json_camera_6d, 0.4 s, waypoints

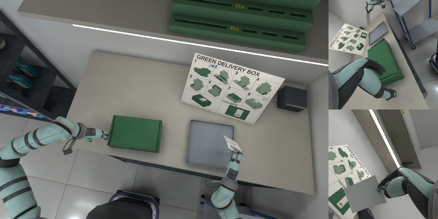R 306 186 812, 41 -57 71, 13 -74 -66, 0, tips 14 39 103, 17 46 105, 2 43 105. L -303 134 864, -16 39 91, -96 15 -24, 53, tips 13 -7 105, 18 -72 105, 4 -72 105. Base. Camera 1861, 1 -34 -94
{"right": {"position": [0.306, 0.186, 0.812], "rotation": [-0.902, -0.363, 0.234, 0.126, -0.739, -0.662], "gripper": 0.000, "thumb": [0.014, 0.039, 0.103], "index": [0.017, 0.046, 0.105], "middle": [0.002, 0.043, 0.105]}, "left": {"position": [-0.303, 0.134, 0.864], "rotation": [0.225, 0.911, -0.345, -0.960, 0.148, -0.236], "gripper": 0.053, "thumb": [0.013, -0.007, 0.105], "index": [0.018, -0.072, 0.105], "middle": [0.004, -0.072, 0.105]}, "base": [0.000, 0.000, 0.000]}

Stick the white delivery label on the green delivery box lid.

{"right": {"position": [0.283, 0.177, 0.814], "rotation": [-0.911, -0.335, 0.241, 0.098, -0.743, -0.662], "gripper": 0.000, "thumb": [0.014, 0.069, 0.083], "index": [0.016, 0.021, 0.090], "middle": [0.005, 0.031, 0.097]}, "left": {"position": [-0.299, 0.128, 0.865], "rotation": [0.225, 0.911, -0.346, -0.961, 0.148, -0.236], "gripper": 0.053, "thumb": [0.013, -0.006, 0.105], "index": [0.018, -0.072, 0.105], "middle": [0.004, -0.071, 0.105]}, "base": [0.000, 0.000, 0.000]}
